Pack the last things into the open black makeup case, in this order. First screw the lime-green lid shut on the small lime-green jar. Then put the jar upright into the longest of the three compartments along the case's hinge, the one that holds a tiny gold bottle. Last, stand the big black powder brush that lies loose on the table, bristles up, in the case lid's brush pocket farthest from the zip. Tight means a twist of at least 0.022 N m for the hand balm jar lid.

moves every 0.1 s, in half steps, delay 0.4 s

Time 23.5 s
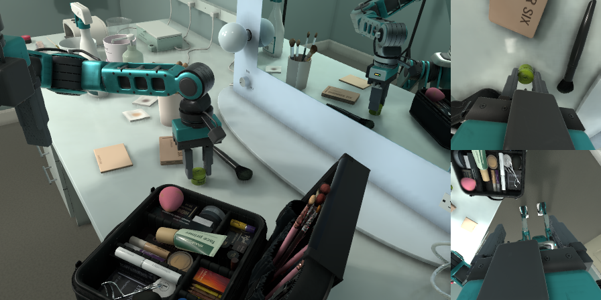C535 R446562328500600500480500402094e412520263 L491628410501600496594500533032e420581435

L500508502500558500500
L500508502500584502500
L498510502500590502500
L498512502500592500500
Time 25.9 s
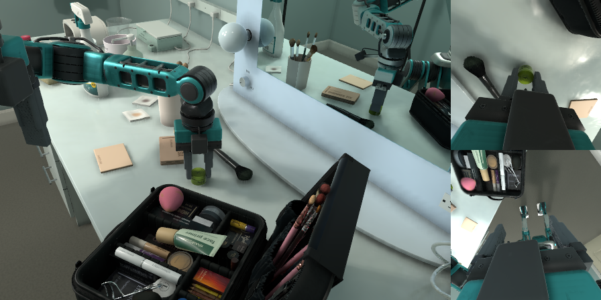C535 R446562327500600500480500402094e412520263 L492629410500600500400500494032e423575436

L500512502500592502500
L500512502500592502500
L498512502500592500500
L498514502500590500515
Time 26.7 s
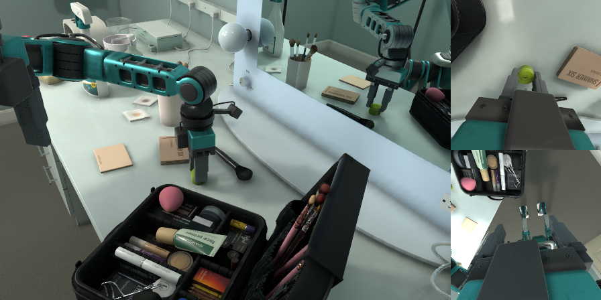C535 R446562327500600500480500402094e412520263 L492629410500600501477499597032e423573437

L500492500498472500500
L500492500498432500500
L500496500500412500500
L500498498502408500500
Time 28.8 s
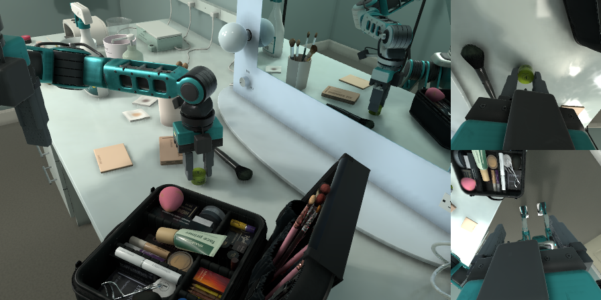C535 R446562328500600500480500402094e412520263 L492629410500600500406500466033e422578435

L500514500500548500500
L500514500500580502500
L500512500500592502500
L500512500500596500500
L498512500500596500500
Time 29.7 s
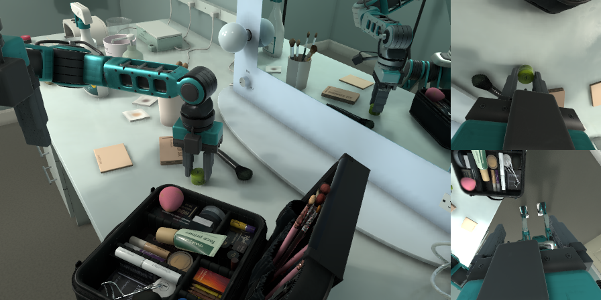C535 R446562327500600500480500402094e412520263 L492629410500600500406500534033e423577436

L498514500500594502500
L498514502500566502500
L498514502500528502500
hold
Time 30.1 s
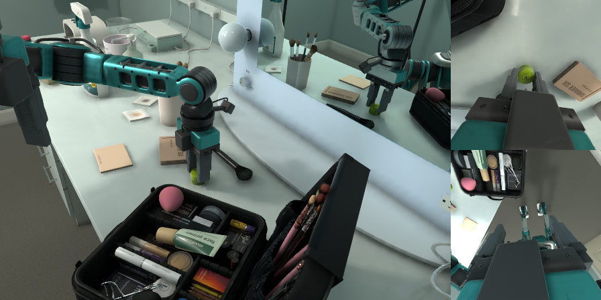C535 R446562327500600500480500402094e412520263 L492629410500600500451500587033e423575436

hold
L498514502500510500500
L498512502500536500500
L498512502500552502500
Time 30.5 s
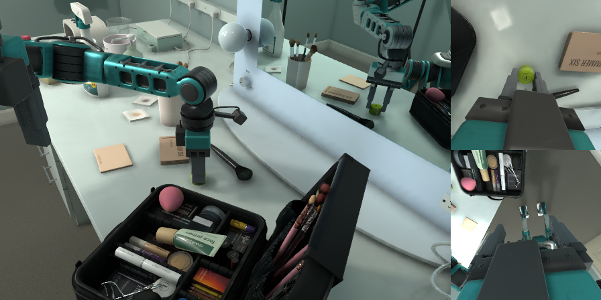C535 R446562327500600500480500402094e412520263 L492629410500600500496500600033e423575436

L498514500500534502500
hold
hold
L500492500
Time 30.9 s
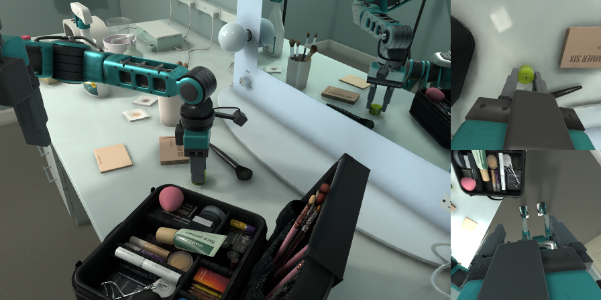C535 R446562327500600500480500402094e412520263 L492629410501600500509500600033e423574436

L498478500500498502500
L500450498500482500500
L501428494500464500500
L506418489500450500500
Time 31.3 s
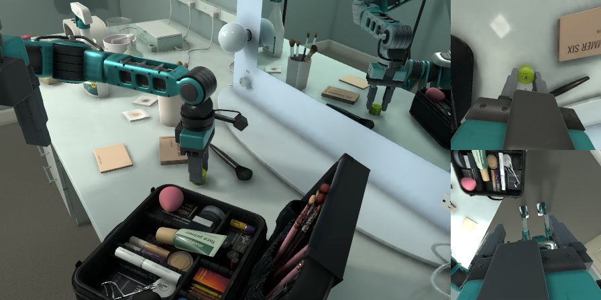C535 R446562327500600500480500402094e412520263 L492629410501600500523500597033e423574436

L507418482500440502500
L510430476500430502500
L515444469502422500500
L517458460502414500500
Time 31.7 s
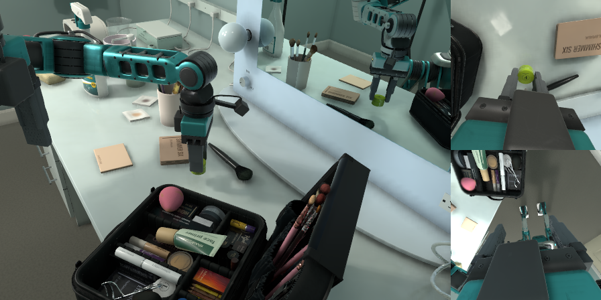C535 R446562328500600500480500402094e412520263 L492619409500600500509500600033e424571437

L520466454500410500500e529484460
L522474451500410500500e526476463
L524478451502412498500e527478459
L523484449502410498500
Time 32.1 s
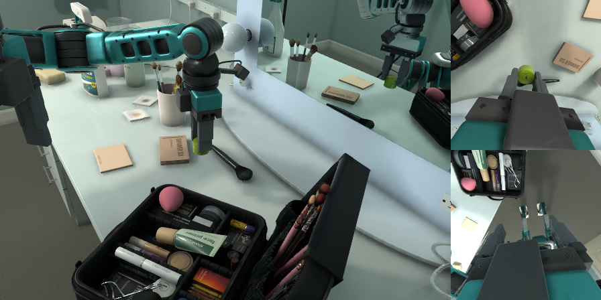C535 R446562328500600500480500402094e412520263 L494604404499600501458499591033e429567432

L523488447500410498500
L525492445495410497500
L526496442493410495500
L528502440493410495500
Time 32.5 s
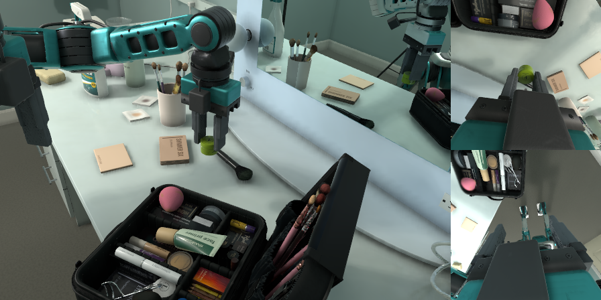C535 R446562328500600500480500402094e412519263 L499597394499600501410499543033e435563423

L530504440493412495500
L527504444493422495500
L522502453495434495500
L518502464497448496500
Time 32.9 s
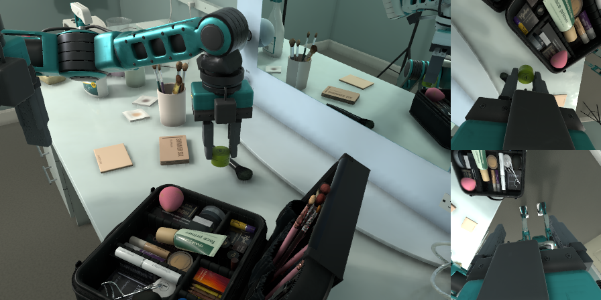C535 R446562328500600500480500402094e412519263 L504595381501600498403501475033e439562412

L513502473497462496500
L506502487498480498500
L501502496498494498500
hold
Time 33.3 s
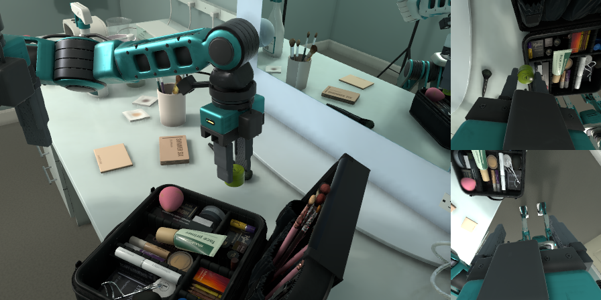C535 R446562328500600500480500402094e412519263 L510596369506600496434501425033e442562401

L500500500
L500502498500500502500
L495514485503500508500
L492530467506500513500
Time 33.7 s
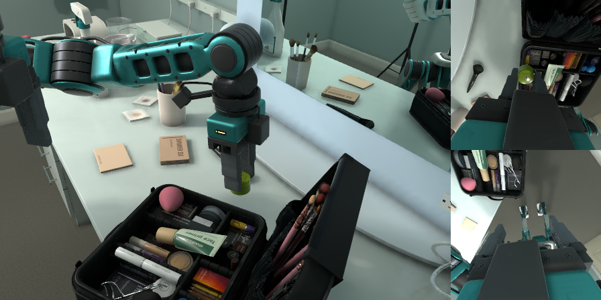C535 R446562328500600500480500402094e412519263 L512596365509600496449501414033e442562397

L494542467508500511500
L495546474505500507500
L496554487
L499556494500500502500
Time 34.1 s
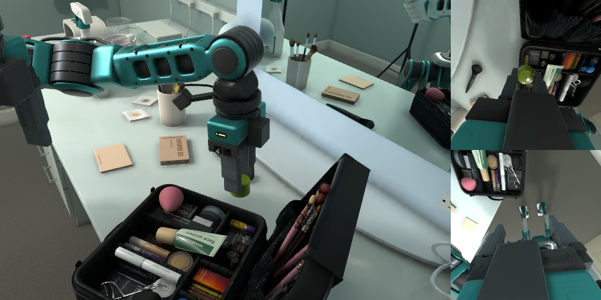C535 R446562328500600500480500402094e412519263 L511598364506600496449500414033e443561395

L500548498
L500534498
L500526500
L500518500
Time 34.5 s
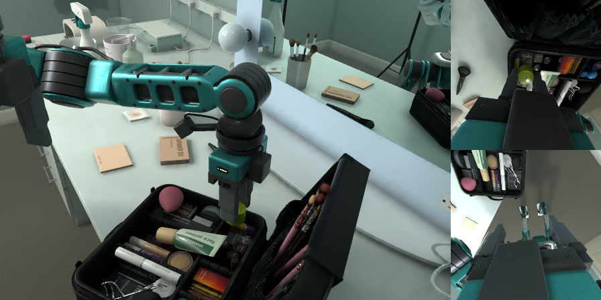C535 R446562328500600500480500402094e412519263 L510608358500600500449500414033e443563386

L500508500
L500502500
hold
hold
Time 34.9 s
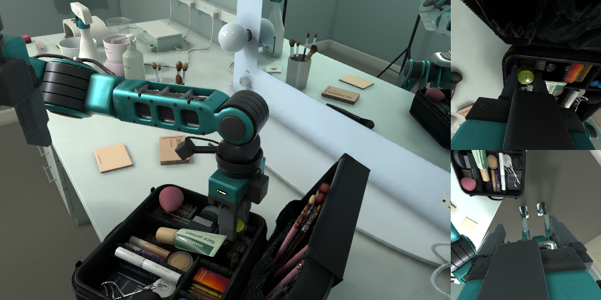C535 R446562328500600500480500402094e412519263 L510617358499600500449500414033e442566385

L500502500500500500510
L500502500500500500507
hold
L500500500
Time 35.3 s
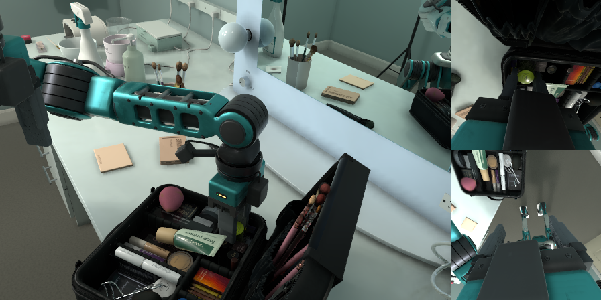C535 R446562328500600500480500402094e412519263 L510618358500600500449500414033e442567385

L500492500
L500478500
L500462500
L500448500
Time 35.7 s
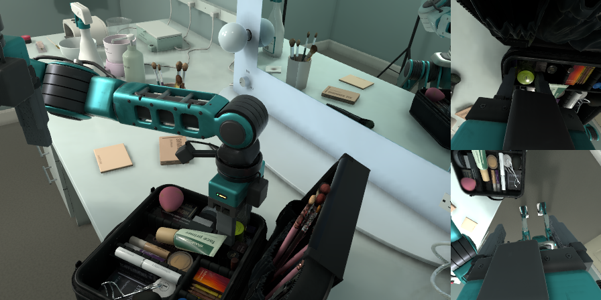C535 R446562328500600500480500402094e412520263 L510618358499600500449500414043e442567385

L500442502
L499444506e506466509
L499454531506504501500e504470520
L500470569515512503500e499482529
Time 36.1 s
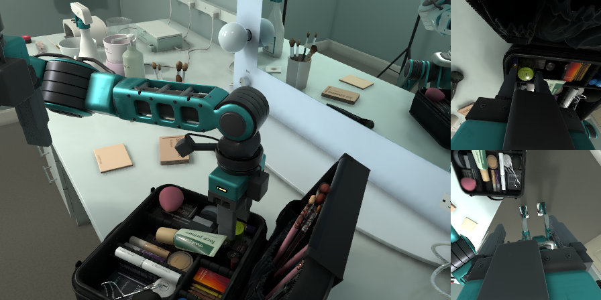C535 R446562328500600500480500402094e412519263 L510614358500600500449500414040e442565386

L501486593519518505500
L500498602519520507500
L500506604521518506500
L500512604521518504500
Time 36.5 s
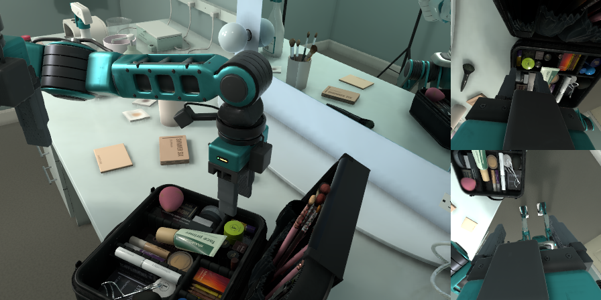C535 R446562328500600500480500402094e412520263 L510602361500600502448502415040e443559388

L500520602521518502500
L502526599518518501500
L503534595518516501500
L503542593518516501500
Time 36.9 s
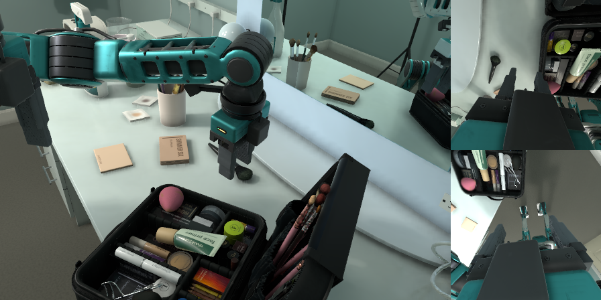C535 R446562328500600500480500402094e412519263 L510600383497598517436512424040e443558396

L503548575514514499500
L501552551508506499500
L502550532504502499500
L502544524
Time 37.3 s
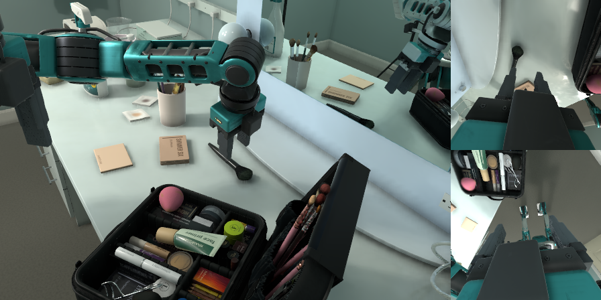C535 R446562328500600500480500402094e412519263 L511606405499595532426521436040e441562408

L501532514
hold
hold
hold
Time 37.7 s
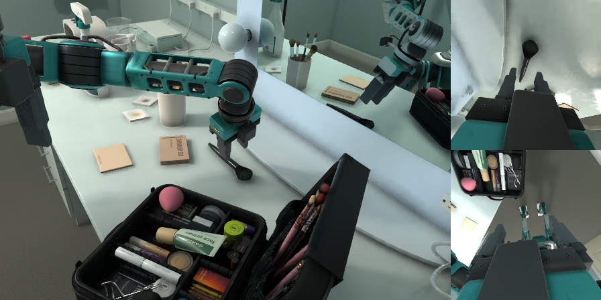C535 R446562328500600500480500402094e412519263 L511617418501592539422526442040e438567412

hold
hold
L501514506500504500488
L502526514502508500500
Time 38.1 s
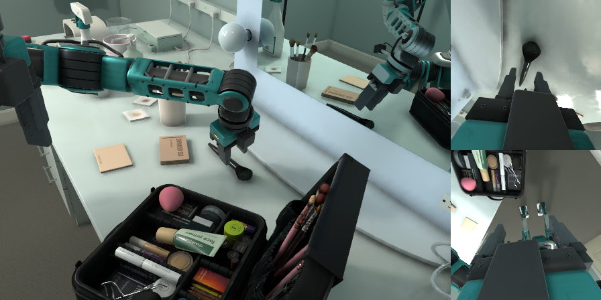C535 R446562328500600500480500402094e412519263 L511621420502592539422526442040e438568413

L503530516502506500500
L502526512500504500500
L502524510
L500520510
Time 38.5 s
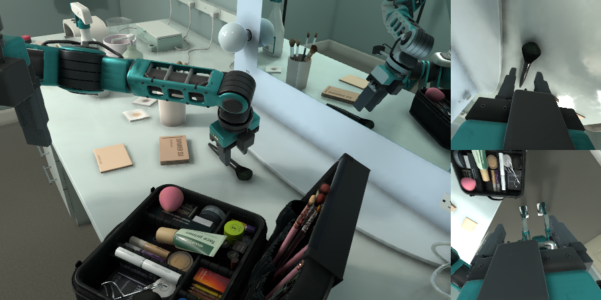C535 R446562328500600500480500402094e412519263 L511623420502592539421526444040e438569413

L499516508
L501514506500500500472
L498510500
L496506499
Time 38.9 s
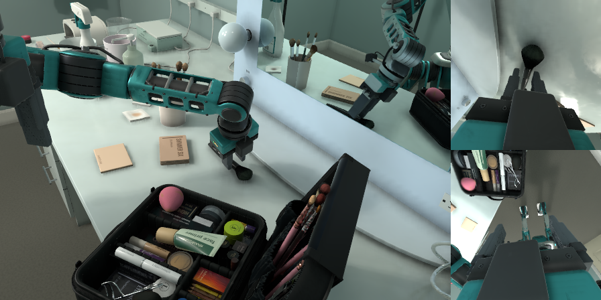C535 R446562328500600500480500402094e412519263 L512629423504592539420526446028e437571413

L496506499
hold
hold
hold
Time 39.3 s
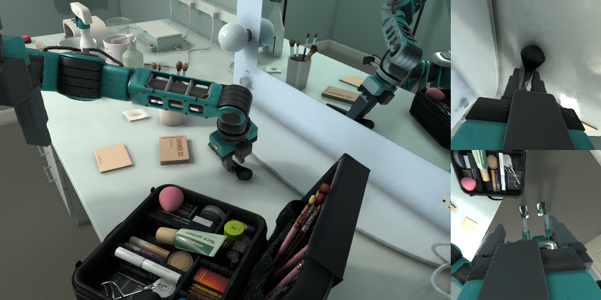C535 R446562327500600500480500402094e412519263 L511631424503592539420526446023e437572412

L500480500
L501452496
L503422483496498499500e503464516
L505410471493496497500
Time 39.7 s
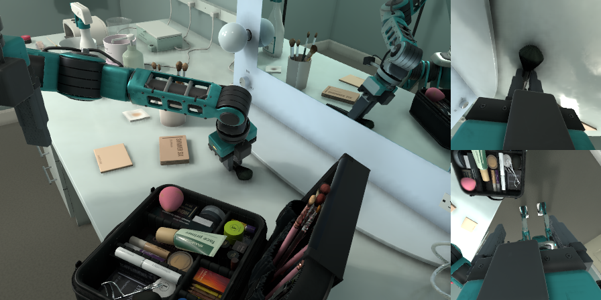C535 R446562327500600500480500402094e412519263 L511631424504592539420526446018e437572413

L505414459491494494500
L503426449486492492500
L503432436481488487500
L502432422476484482500
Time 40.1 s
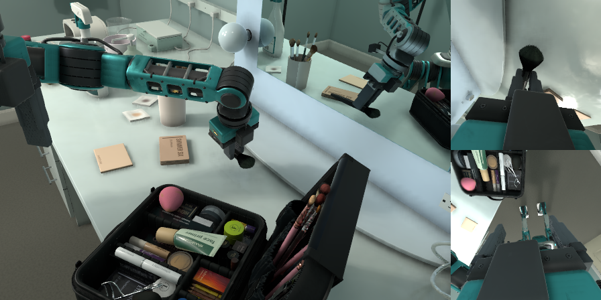C535 R446562327500600500480500402094e412520263 L512619421504593538421526445018e437568415

L502434418474484480500
L501438416474484480500
L503442416474482480500
L505444418474482480500
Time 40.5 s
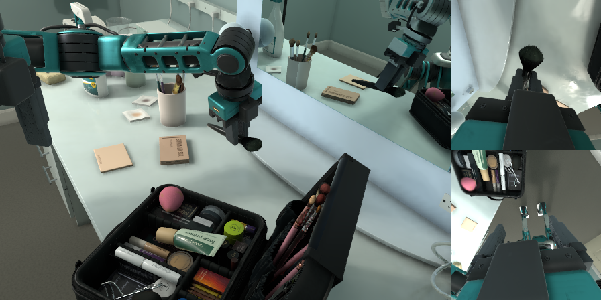C535 R446562328500600500480500402094e412520263 L512602408510596527427525436018e438562416

L514446418472480470500e503498495
L522448419472478460500
L530448421473474450500
L541446422471470440500
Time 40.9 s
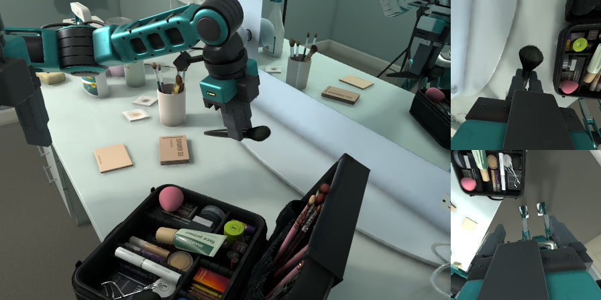C535 R446562328500600500480500402094e412520263 L513588390523597510441522422018e438561416

L543446421470468436500
L543446425471468438500
L539452434476472445500
L531458446479476453500
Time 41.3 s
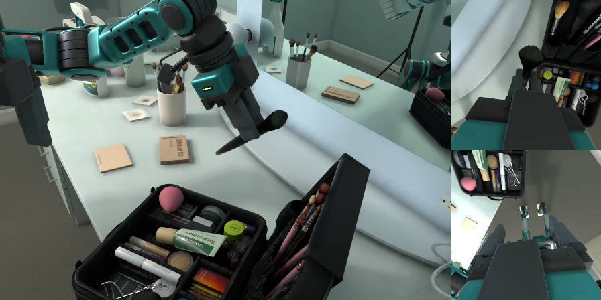C535 R446562328500600500480500402094e412520263 L518576372553585497464520409018e438563415

L521466458483482462500
L515474471487486472500
L509488484493492485500
L503498495
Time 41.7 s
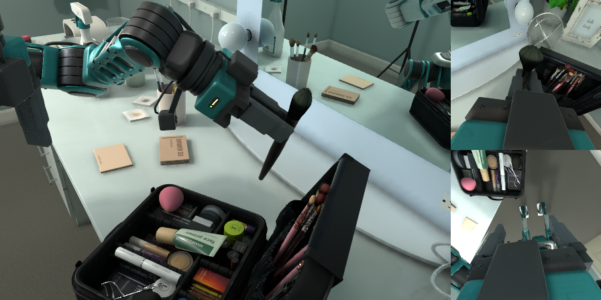C535 R446562328500600500480500402094e412520263 L527565356584554499492510401018e439568409

hold
hold
L511514496
L523528492503500504500
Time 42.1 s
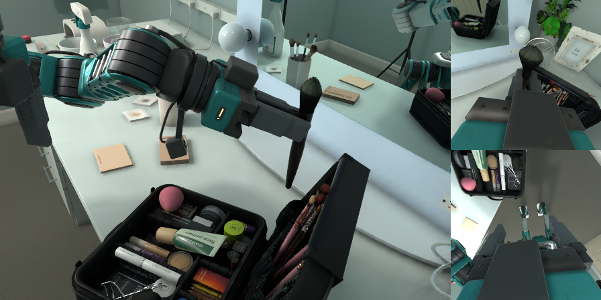C535 R446562328500600500480500402094e412520263 L530560351592538503502502400018e440571403

L525538489
L521538490503500504500e503500485
L513544494503500506500
L506546497503500508500
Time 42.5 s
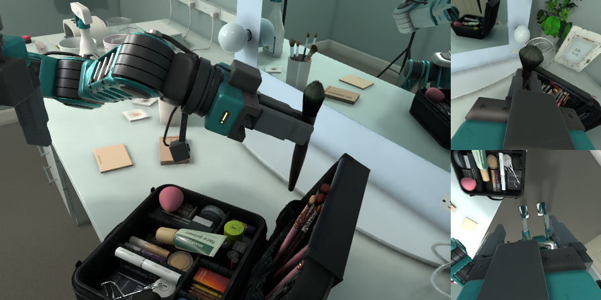C535 R446562328500600500480500402094e412519263 L532563350592539503502503400018e440571402

L500550500504500509500
L498550500504500509500
L496554501506500509500
L496554503506500509500
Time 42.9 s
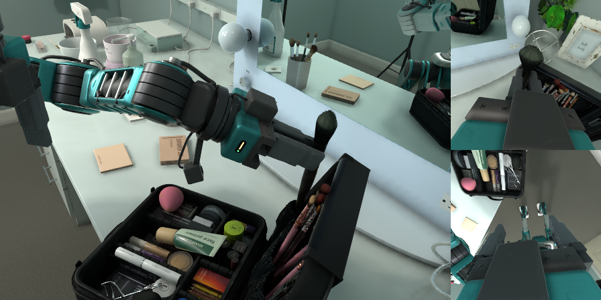C535 R446562328500600500480500402094e412520263 L536572349590542504502505400018e440572399

L498546502503500508500
L498536500503500508500
L496526501
L496520501501500504500
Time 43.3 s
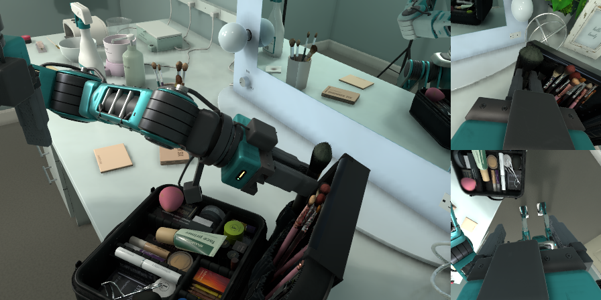C535 R446562328500600500480500402094e412520263 L535583349587549506502509400018e439575398

L498512502
hold
hold
hold
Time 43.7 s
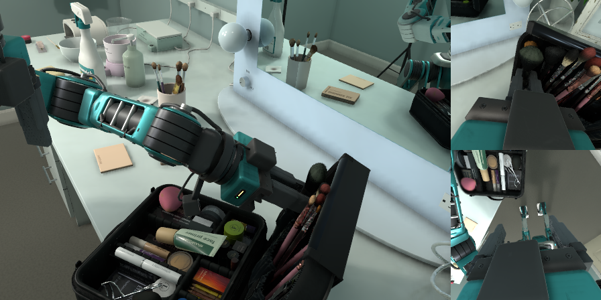C535 R446562328500600500480500402094e412520263 L535591349585552507501511401018e438578397

L500498500500500500510
L500498500500500500509
hold
hold
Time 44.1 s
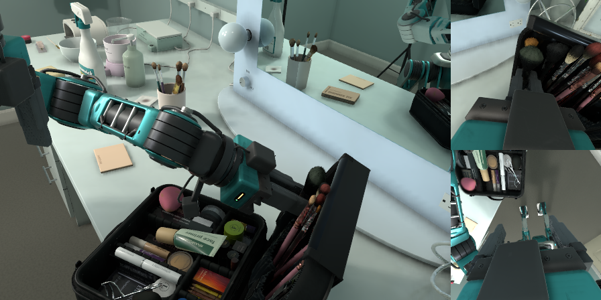C535 R446562328500600500480500402094e412520263 L534592349584553507501511401018e438579397

L494496499
L479488498
L465478498e498496521
L455470500
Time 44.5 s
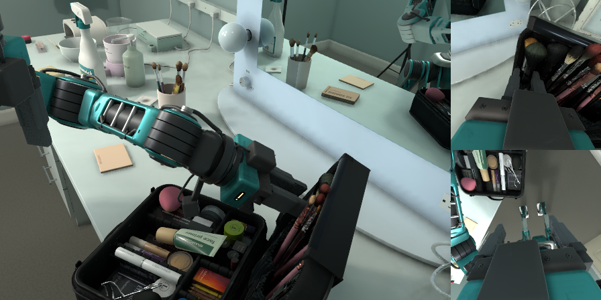C535 R446562328500600500480500402094e412520263 L534592349584553507501511401027e438578397

L448458503500500500540
L441448511500500500540
L448448516500498500540
L462460513500498500540
